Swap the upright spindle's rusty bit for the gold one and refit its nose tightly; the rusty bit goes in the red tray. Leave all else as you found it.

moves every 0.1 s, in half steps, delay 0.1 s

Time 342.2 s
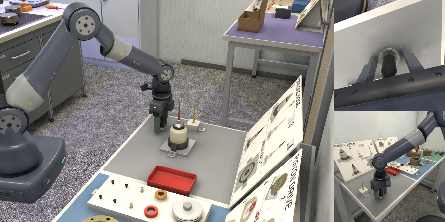C529 R496687555499600499536501593058e438576524

R498470499
R498444499
R498418499
R497408493498500496472
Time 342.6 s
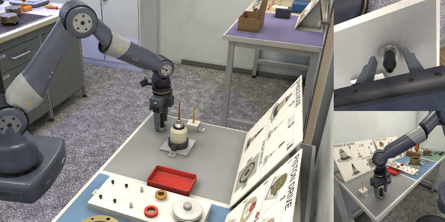C529 R496678555500600500536501593058e433572522

R496408483496500488500
R498424473492500479500
R497448463489500472500
R497466460487500468500
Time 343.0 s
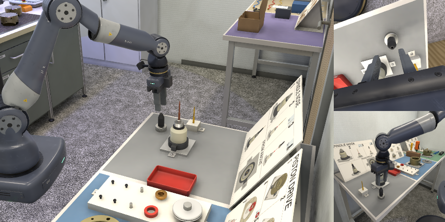C529 R496661551509600496536500593037e425565518

R496474457486500465500
R498478458486500465500
R499478457486500465500
R502480456486500465500
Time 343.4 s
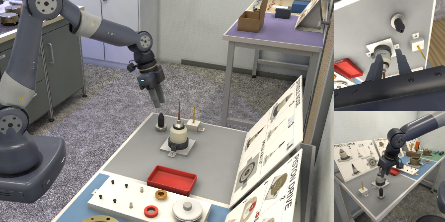C529 R496655543533593487536500593030e413558514

R507484455486500465500
R523492456487500468500
R544504457488500471500
R555514461491500477500
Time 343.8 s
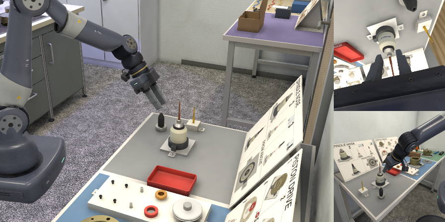C529 R499652533556580478536500593030e407556511

R557518470493500484500
R550514477496500491500
R537510483499500494500
R522506488
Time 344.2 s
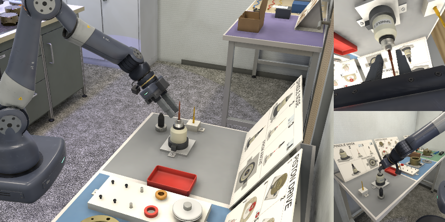C529 R512656526566571474536501593030e416560513

hold
hold
hold
R498500499500500500492
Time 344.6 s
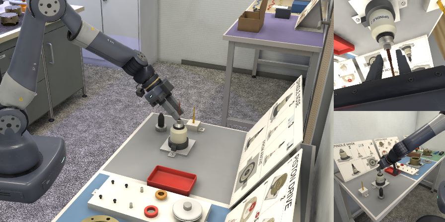C529 R513657526566571474536500593030e417560513

R497500501500500500470
R497500501
hold
hold
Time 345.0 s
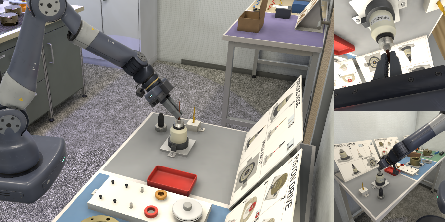C529 R513657526566570474536501593006e417560513

hold
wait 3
R498484499
R499468497
R499454494501500503500
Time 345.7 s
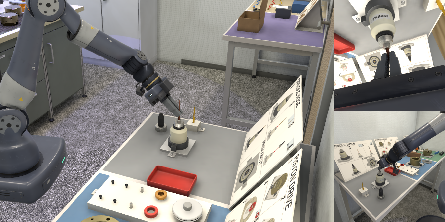C529 R513655526566570474536501593005e417560513

R497450486501500506500
R492474464507500516500
R490500441511500528500
R491516433512500534500
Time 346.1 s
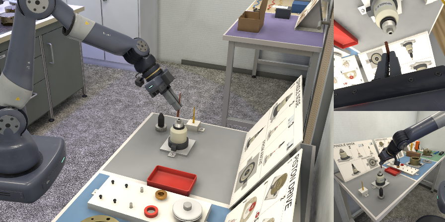C529 R512648519557579477536501593005e412557507

R489518431514500535500
R486520432514500535500
R488518433512500534500
R488518433512500534500
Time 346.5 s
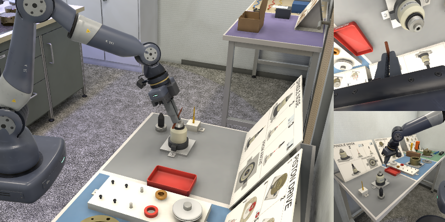C529 R510652506537592485536501593005e414557502

R487516435513500532500
R486516432512500534500
R486516432512500534500
R486516432514500535500
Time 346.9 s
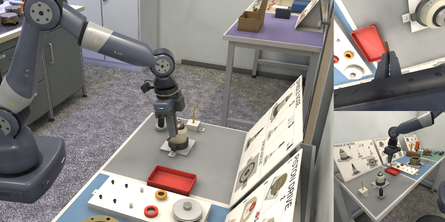C529 R507656491513599494536501593005e422561496

R487518435512500534500
R488528445512500534500
R487542456512500534500
R488558474511500531500
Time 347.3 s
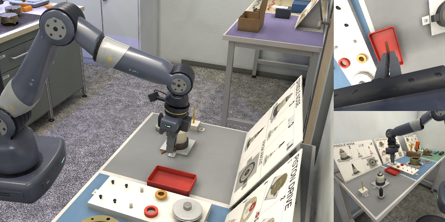C529 R505661478487599505536501593005e434568488

R490568489511500528500
R492558497508500521500
R494540501505500515500
R497518501
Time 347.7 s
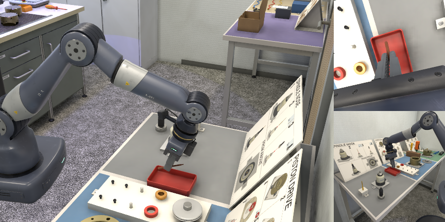C529 R503675476467594512536501593005e449582483

hold
hold
R497510501
R497524501
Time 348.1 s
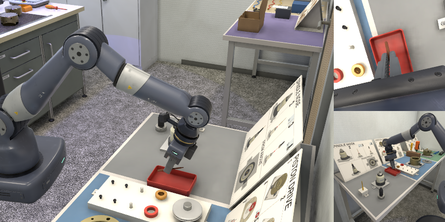C529 R503677476466593512536501593005e449583482

R496528502
R496526502
R497522501
R498516499500500500517
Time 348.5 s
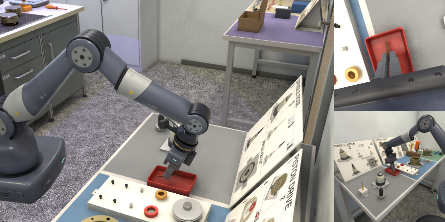C529 R503683477466593512536501593005e451585482

hold
hold
hold
hold
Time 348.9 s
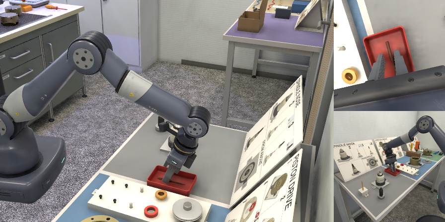C529 R503684476466593512536501593022e452585482

hold
R497480501
R497458501
R499432509499500494500
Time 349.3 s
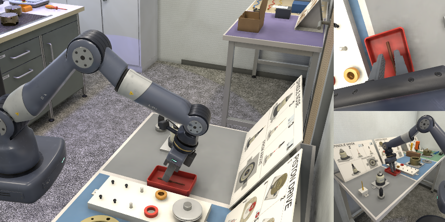C529 R503680477466593512536501593022e450583483

R502418520498500489500
R507418542493500481500
R511428561489500472500
R513436572488500466500
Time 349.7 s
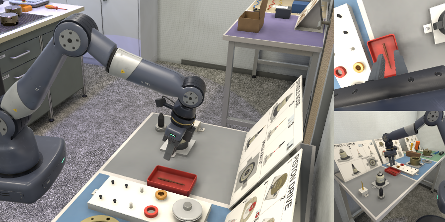C529 R505663486481598507536501593022e439572489

R514442575488500466500
R514452582486500465500
R514462590486500465500
R515478597489500469500
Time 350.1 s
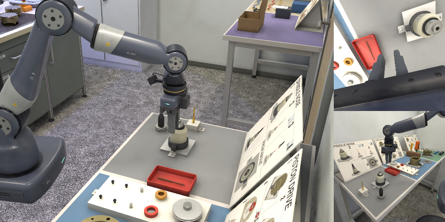C529 R508653501503600498536501593022e429564497

R515490599490500470500
R515498599490500470500
R514502598489500472500
R514502601489500472500
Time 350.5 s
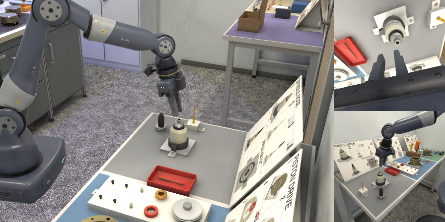C529 R511652523526596489536501593022e422561506

R514504601490500470500
R516514598490500470500
R519528590489500469500
R524548574489500469500
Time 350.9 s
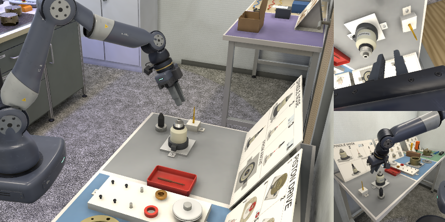C529 R515654545546587481536501593022e423564517

R526564559490500470500
R527570543493500474500
R527564529494498480500
R529554511497500486500
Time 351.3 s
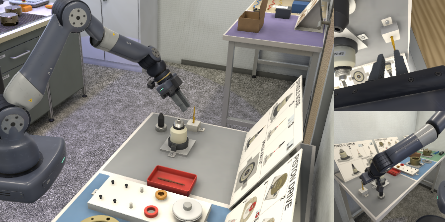C529 R521668558562574475536501593022e429573530

R528542497498500492500
R525530490
R521522489
R511512490
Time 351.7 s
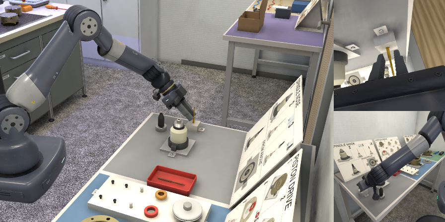C529 R528677558566571474536500593022e437581535

hold
R498498499
hold
R498498499500500500478
hold
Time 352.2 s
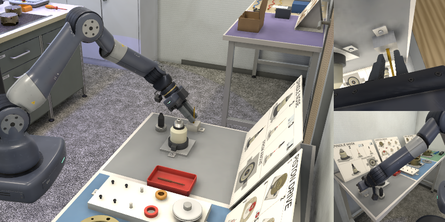C529 R528678557566571474536500593022e437582535

hold
hold
hold
hold
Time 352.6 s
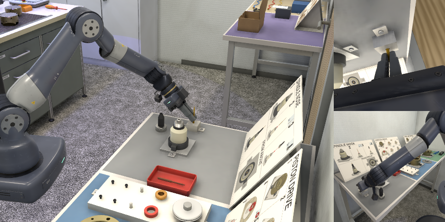C529 R528678557566571474536500593005e437582535

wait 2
R498480499
R498462499
R498444499
R498430499
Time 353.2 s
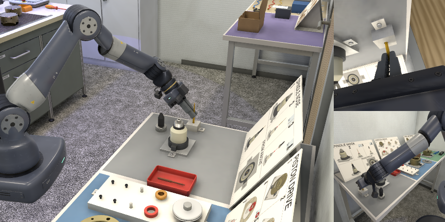C529 R528671557566571474536500593005e435578533

R498410496
R494400491
R485406472
R475418446
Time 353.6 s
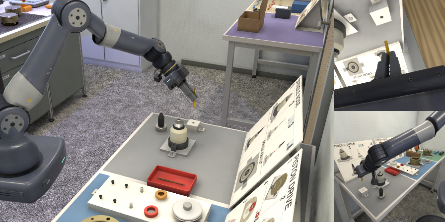C529 R528653556566570475536500593005e430572529

R465450421
R459478408
R457492407499500502500
R458498412
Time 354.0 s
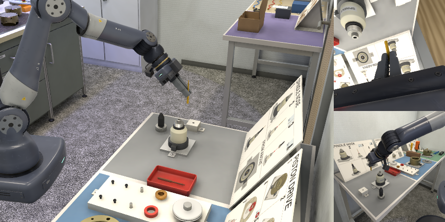C529 R519644536566571475535501594005e416560515

R467508432
R478516456
R491524477
R495526492
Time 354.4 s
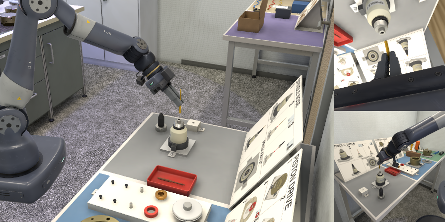C529 R514647526566571474535501594005e413558511

R499518497
R498506499
hold
hold
R499504497
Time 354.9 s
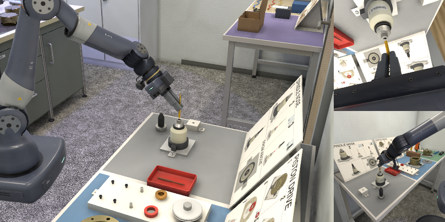C529 R514650526566571474536501593005e414558511

R499510497
R499514497
R498512499
R498508499
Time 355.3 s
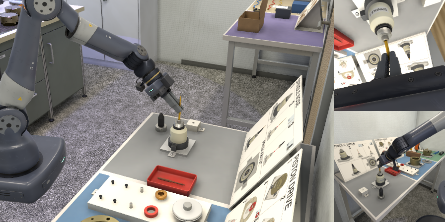C529 R514652526566571474536501593005e415559512

hold
hold
hold
R499508497
R498518499
